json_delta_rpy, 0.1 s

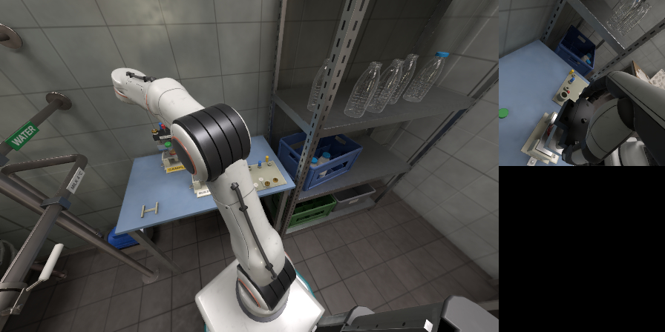R 563 -90 1028, -8 3 -100, -40 -92 1, 110, tips 21 2 176, 34 133 178, 9 134 178, -14 61 79, -31 60 72. Base. Camera 4 103 1461, 54 -46 -70, -65 -76 0

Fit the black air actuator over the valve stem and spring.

{"arm": {"position": {"x": 0.1, "y": -0.1, "z": -6.3}, "grip": 0.70}}
